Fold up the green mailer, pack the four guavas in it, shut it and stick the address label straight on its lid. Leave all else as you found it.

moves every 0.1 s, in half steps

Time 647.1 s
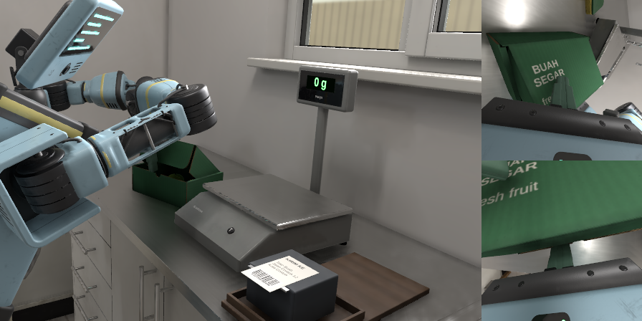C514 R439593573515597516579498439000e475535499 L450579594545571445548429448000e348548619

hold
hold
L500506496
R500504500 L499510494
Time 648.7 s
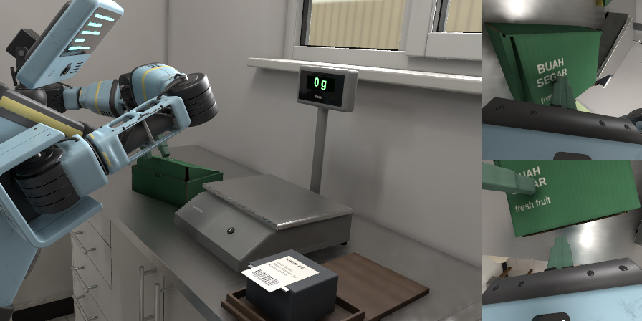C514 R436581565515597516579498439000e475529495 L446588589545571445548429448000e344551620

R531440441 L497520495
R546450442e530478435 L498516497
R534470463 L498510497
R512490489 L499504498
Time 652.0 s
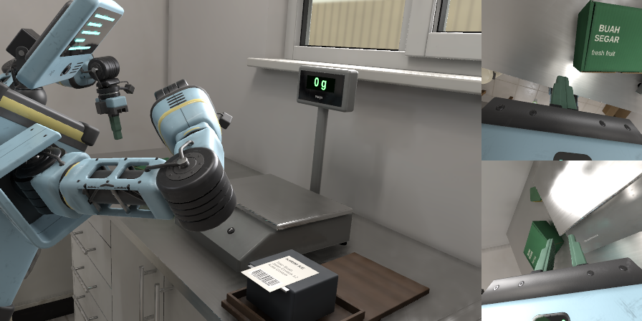C514 R483568512527572563522560423026e488551406 L407576593517599504568491427000e325532616

R537496463513514502500 L478496501511500508500e498502501
R537498463513514502500 L478498501511498508500e500502500
R540496462515516503500 L479496500510498506500e500502500
R553494448518522504500 L488498500506500503500
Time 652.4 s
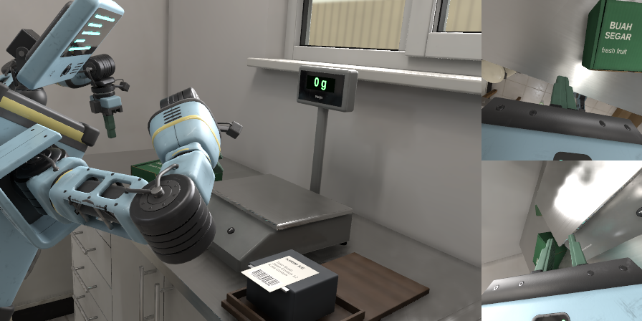C514 R492567503533566568511569428026e481558395 L403575594512599512569500427000e325532616

R565492432523526503500
R571492422522528502500 L500500500
R572490419521526500500
R572490416521526500500e435550454
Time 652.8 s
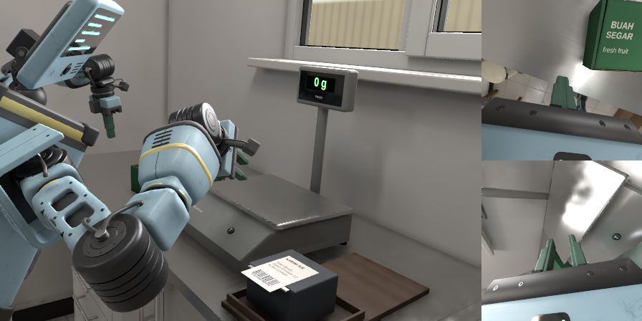C514 R507565486546554570497580440026e466569381 L403575594512599512569501427000e325532616

R571490414521528500500
R571492417519526501500
R571492417519526501500
R571490414519528501500e457528480
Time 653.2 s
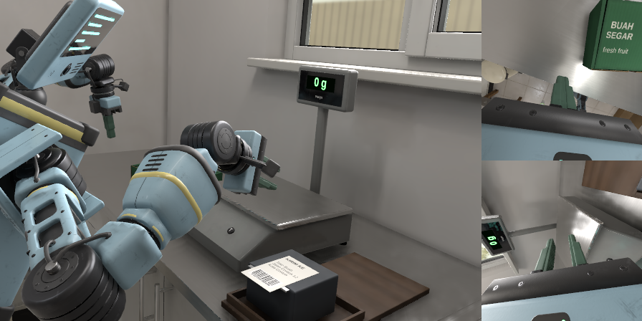C514 R522563468559544567486588455026e454577374 L403575594512599512569501427000e325532616

R568490416518526499500e465528487
R558492431515522498500e475522491
R541496450512516500500e487514498
R522498474
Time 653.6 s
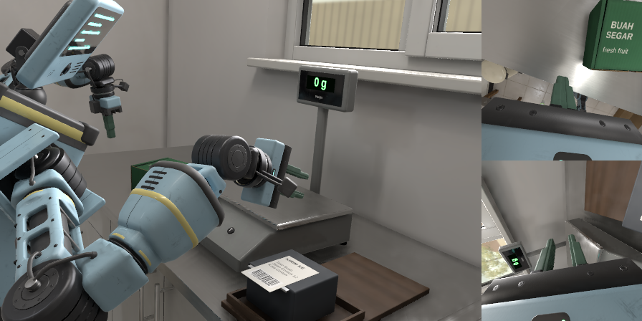C514 R533561454569537562480592467026e448582372 L403576594512599512569501427000e325532616

R507500492
hold
hold
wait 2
B500502496
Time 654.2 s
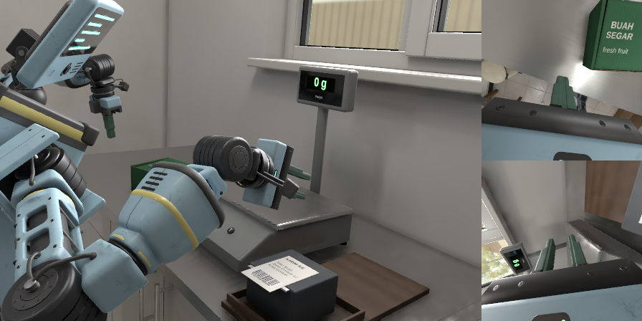C514 R534561454569537562480592467026e448582372 L403575594512599512568501427000e325532616

B499508485
B497516470
B496523456
B496528445
